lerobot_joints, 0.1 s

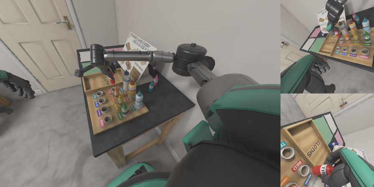R joints 94 40 -91 99 43 -87 56, 591 -186 144, 2 -40 -92, 100 -3 4, 24, tips 15 29 124, 21 68 125, 5 67 125, -13 63 122, -28 65 110. L joints 73 57 -46 120 82 -80 11, 462 139 246, 1 0 -100, -71 70 0, 42, tips 15 -18 125, 22 -75 126, 4 -75 125, -12 -75 122, -28 -78 109. Torso joints 251. Base. Head -35 40. Camera 121 -48 485, 55 -43 -71, -56 -82 7
{"right_j1.pos": 94.1, "right_j2.pos": 39.6, "right_j3.pos": -90.6, "right_j4.pos": 98.5, "right_j5.pos": 42.7, "right_j6.pos": -86.9, "right_j7.pos": 55.5, "right_grip.pos": 25, "right_thumb_x.pos": 15.4, "right_thumb_y.pos": 29.0, "right_thumb_z.pos": 123.7, "right_index_x.pos": 21.4, "right_index_y.pos": 67.8, "right_index_z.pos": 125.1, "right_middle_x.pos": 4.6, "right_middle_y.pos": 67.5, "right_middle_z.pos": 124.7, "right_ring_x.pos": -12.6, "right_ring_y.pos": 62.7, "right_ring_z.pos": 121.5, "right_little_x.pos": -27.6, "right_little_y.pos": 64.6, "right_little_z.pos": 109.5, "left_j1.pos": 72.7, "left_j2.pos": 57.4, "left_j3.pos": -46.4, "left_j4.pos": 119.5, "left_j5.pos": 82.0, "left_j6.pos": -79.5, "left_j7.pos": 11.3, "left_grip.pos": 44, "left_thumb_x.pos": 15.4, "left_thumb_y.pos": -18.5, "left_thumb_z.pos": 124.6, "left_index_x.pos": 21.6, "left_index_y.pos": -75.5, "left_index_z.pos": 125.9, "left_middle_x.pos": 4.3, "left_middle_y.pos": -75.4, "left_middle_z.pos": 125.3, "left_ring_x.pos": -12.4, "left_ring_y.pos": -75.5, "left_ring_z.pos": 121.7, "left_little_x.pos": -27.9, "left_little_y.pos": -77.6, "left_little_z.pos": 109.3, "t1.pos": 250.5, "forward.pos": 0.0, "left.pos": 0.0, "turn_left.pos": 0.0, "pan.pos": -34.5, "tilt.pos": 40.1}

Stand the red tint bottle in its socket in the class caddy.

{"right_j1.pos": 91.7, "right_j2.pos": 39.6, "right_j3.pos": -91.6, "right_j4.pos": 98.4, "right_j5.pos": 40.4, "right_j6.pos": -85.2, "right_j7.pos": 57.2, "right_grip.pos": 9, "right_thumb_x.pos": 16.2, "right_thumb_y.pos": 39.9, "right_thumb_z.pos": 120.7, "right_index_x.pos": 21.0, "right_index_y.pos": 60.1, "right_index_z.pos": 123.2, "right_middle_x.pos": 4.3, "right_middle_y.pos": 63.4, "right_middle_z.pos": 123.5, "right_ring_x.pos": -12.6, "right_ring_y.pos": 62.2, "right_ring_z.pos": 121.6, "right_little_x.pos": -27.6, "right_little_y.pos": 64.6, "right_little_z.pos": 109.5, "left_j1.pos": 72.7, "left_j2.pos": 57.4, "left_j3.pos": -46.4, "left_j4.pos": 119.6, "left_j5.pos": 82.0, "left_j6.pos": -79.6, "left_j7.pos": 11.3, "left_grip.pos": 44, "left_thumb_x.pos": 15.4, "left_thumb_y.pos": -18.6, "left_thumb_z.pos": 124.7, "left_index_x.pos": 21.6, "left_index_y.pos": -75.5, "left_index_z.pos": 125.9, "left_middle_x.pos": 4.4, "left_middle_y.pos": -75.4, "left_middle_z.pos": 125.3, "left_ring_x.pos": -12.3, "left_ring_y.pos": -75.1, "left_ring_z.pos": 121.7, "left_little_x.pos": -27.8, "left_little_y.pos": -77.8, "left_little_z.pos": 109.3, "t1.pos": 250.5, "forward.pos": 0.1, "left.pos": -0.1, "turn_left.pos": 0.0, "pan.pos": -34.5, "tilt.pos": 40.0}
